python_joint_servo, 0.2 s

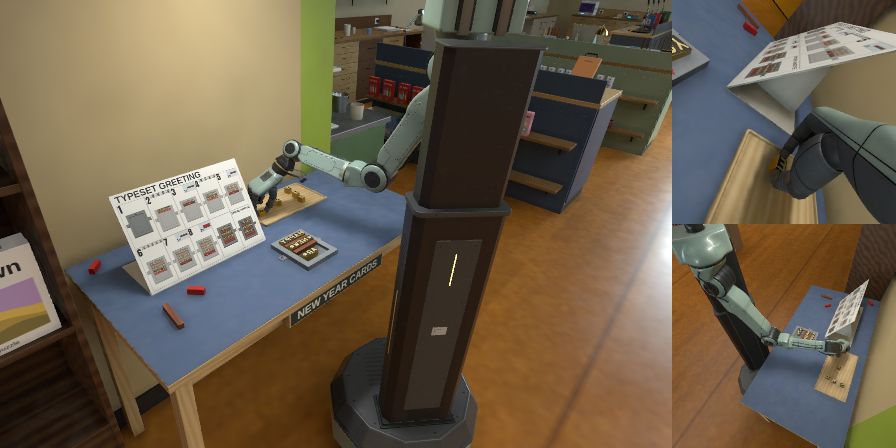R joints -53 21 76 33 -72 -73, 361 547 31, 16 13 -98, -47 88 4, 10, tips 20 35 148, 21 76 150, 8 52 88, -13 49 78. Torso joints 721. Base. Camera -1082 460 835, 85 -12 -51, -11 -99 4
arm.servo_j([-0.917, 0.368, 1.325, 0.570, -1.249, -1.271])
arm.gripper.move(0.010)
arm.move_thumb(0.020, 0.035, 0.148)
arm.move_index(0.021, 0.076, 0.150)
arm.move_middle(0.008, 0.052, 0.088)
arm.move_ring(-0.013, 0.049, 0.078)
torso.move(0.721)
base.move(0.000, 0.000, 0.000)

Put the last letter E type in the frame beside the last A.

arm.servo_j([-0.917, 0.368, 1.330, 0.569, -1.253, -1.268])
arm.gripper.move(0.000)
arm.move_thumb(0.021, 0.048, 0.145)
arm.move_index(0.023, 0.063, 0.146)
arm.move_middle(0.008, 0.052, 0.084)
arm.move_ring(-0.013, 0.049, 0.074)
